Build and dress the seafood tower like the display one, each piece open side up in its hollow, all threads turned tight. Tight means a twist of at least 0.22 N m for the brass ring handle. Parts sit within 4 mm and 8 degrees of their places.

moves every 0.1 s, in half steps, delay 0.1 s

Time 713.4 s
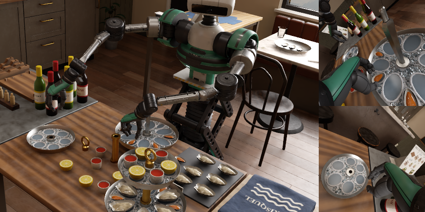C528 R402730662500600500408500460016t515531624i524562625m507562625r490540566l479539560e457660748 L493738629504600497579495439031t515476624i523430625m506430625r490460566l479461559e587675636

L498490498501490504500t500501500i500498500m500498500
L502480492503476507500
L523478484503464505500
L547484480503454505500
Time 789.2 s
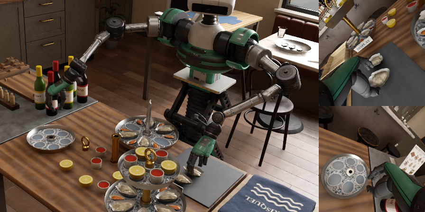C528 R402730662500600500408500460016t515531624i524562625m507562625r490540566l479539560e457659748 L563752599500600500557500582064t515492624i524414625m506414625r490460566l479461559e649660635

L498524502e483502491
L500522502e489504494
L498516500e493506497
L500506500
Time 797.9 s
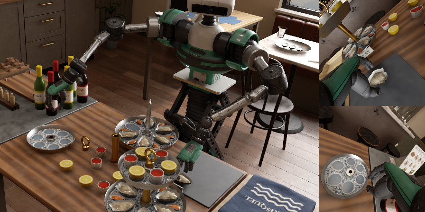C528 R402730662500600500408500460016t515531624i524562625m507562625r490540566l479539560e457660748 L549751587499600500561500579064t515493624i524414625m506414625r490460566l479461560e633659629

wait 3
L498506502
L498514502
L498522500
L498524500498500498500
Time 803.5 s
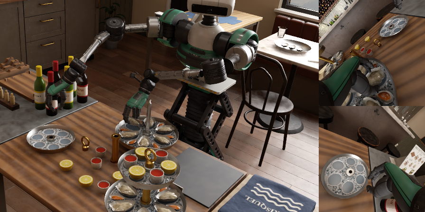C528 R402730662500600500408500460016t515531624i524562625m507562625r490540566l479539560e457660748 L490739664499600500560500580049t515487624i524422626m506424625r490459560l478460554e573660641

L500500500
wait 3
L502504500500498500500
L502510498500496500500
L502516498
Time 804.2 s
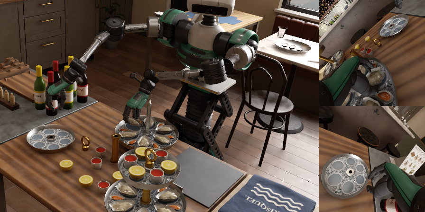C528 R402730662500600500408500460016t515531624i524562625m507562625r490540566l479539560e457660748 L490740664499600500559500581049t515487624i524422626m506424625r490459560l478460554e573661641

L502518500498498500500
L502516500
L500512500
hold
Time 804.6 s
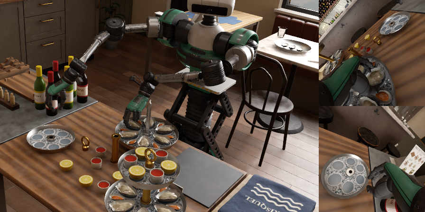C528 R402730662500600500408500460016t515531624i524562625m507562625r490540566l479539560e457660748 L491744664500600499558501581049t515487624i524422626m506424625r490459560l478460554e572663642

Lt501495500
hold
hold
Lt500497500i500501500m500501500
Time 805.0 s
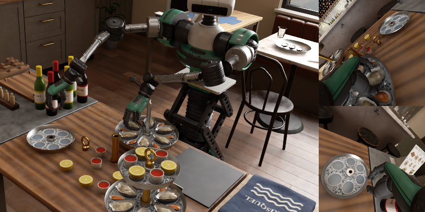C528 R402730662500600500408500460016t515531624i524562625m507562625r490540566l479539560e457660748 L491744664500600499558501581049t515487625i524422626m506424625r490459560l478460554e572663642

L500498500t499500500i500501500m500500501
L500496500t500501500i500499500m500499500
L500494500t500502500i500498500m500498500
L502484500t500502500i500497500m500497499
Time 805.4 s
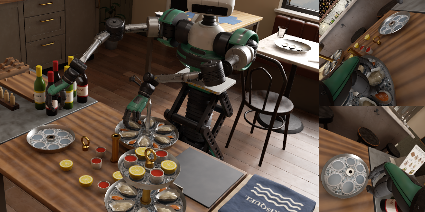C528 R402730662500600500408500460016t515531624i524562625m507562625r490540566l479539560e457660748 L490743664500600499558501581052t515489625i524421626m506423625r490459560l478460554e572663642

L502476500i500497500
L500472500t500499500m500497500r500500502l500500502
L500474500r500501504l500501504
L500484500r500501504
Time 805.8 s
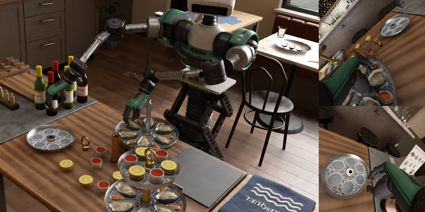C528 R402730662500600500408500460016t515531624i524562625m507562625r490540566l479539560e457660748 L491737664499600499558501581055t515489625i524418626m507419625r490460563l478461557e573661641

Lm500499500r500500502
Lr500500502l501500501
Ll501500501
hold
Ll500500501
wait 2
L500480488e505482495
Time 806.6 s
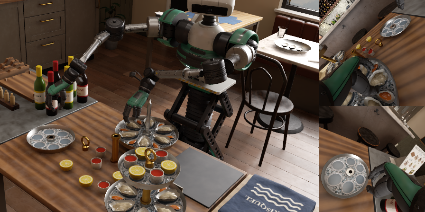C528 R402730662500600500408500460016t515531624i524562625m507562625r490540566l479539560e457660748 L491737664500600499558501581055t515488625i524418626m507418625r490460566l479461560e573660641

L499458471e514470489
L497436453502500500500e528464481
L495428440504498503500e535464478
L495434420507496507500e548472473
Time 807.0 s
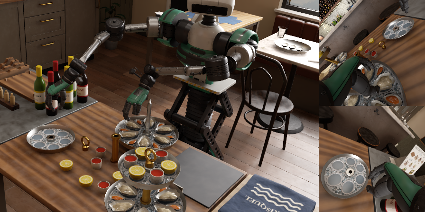C528 R402730662500600500408500460016t515531624i524562625m507562625r490540566l479539560e457659748 L490725655499600500558500581055t515488625i524418626m507418625r490460566l479461560e578653638

L496448406510494514500e557486470
L496468393514492521500e561502471
L499488390517490526500e562516473
L499498388519488530500e561526477
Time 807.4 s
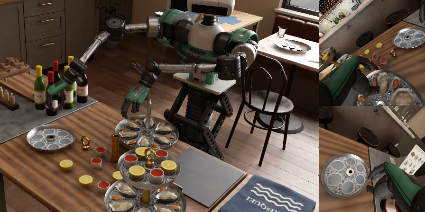C528 R402730662500600500408500460016t515531624i524562625m507562625r490540566l479539560e457660748 L488718634485598510553500585055t515488625i524418626m507418625r490460566l479461560e591653631

L497502389520486536500e556532482
L492514403521484539500
L486528422520484536500
L481540460512490523500
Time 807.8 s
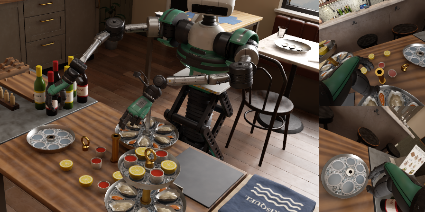C528 R402730662500600500408500460016t515531624i524562625m507562625r490540566l479539560e457660748 L486719615462590520545499589055t515488625i524418626m507418625r490460566l479461560e600661629

L479540494
L484524509
L495508507500500502500
hold
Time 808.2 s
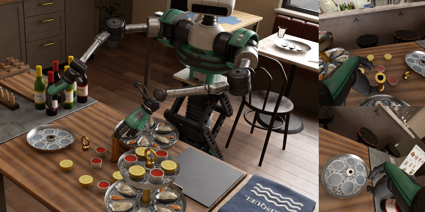C528 R402731662500600500408500460016t515531624i524562625m507562625r490540566l479539560e457660748 L482726612455587522543499590055t515488625i524418626m507418625r490460566l479461560e598665630

L502500500
hold
hold
hold
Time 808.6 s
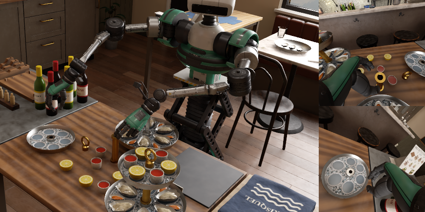C528 R402730662500600500408500460016t515531624i524562625m507562625r490540566l479539560e457660748 L483726612454586522543500590055t515488625i524418626m507418625r490460566l479461560e598665630

L495506503
L491516502
L487526504498500500500
L484530507
